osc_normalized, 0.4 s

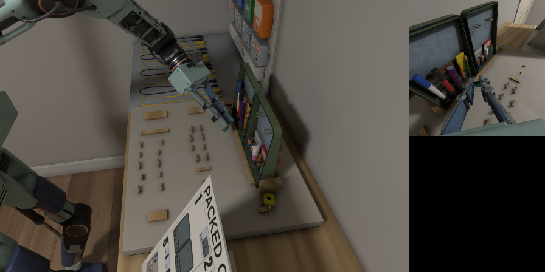R 666 51 92, 51 -61 -61, -68 -72 15, 17. Base. Camera 538 -569 618, 8 73 -68, 99 -15 -4

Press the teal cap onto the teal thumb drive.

[0.023, -0.278, 0.105, 0.025, -0.028, 0.588, 0.84, 0.000, 0.000, 0.000]
